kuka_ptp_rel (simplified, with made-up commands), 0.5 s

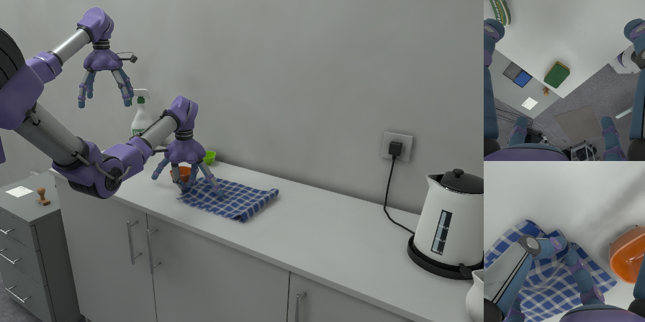R joints 35 -6 68 42 -129 51, 672 -198 20, 0 0 -100, 100 -4 0, 0, tips 0 -9 178, 138 0 163, -1 10 179, -137 0 166. L joints 64 -6 54 71 -164 159, 753 194 274, 0 0 -100, -16 -99 0, 195, tips 0 110 179, 110 0 179, 0 -110 179, -110 0 179. Camera -331 -893 600, 84 41 -37, 44 -90 0

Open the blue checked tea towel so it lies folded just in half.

R: SET_index({index_x -13.7, index_y 0.0, index_z 9.5})
R: SET_ring({ring_x 8.5, ring_y 0.0, ring_z 5.2})
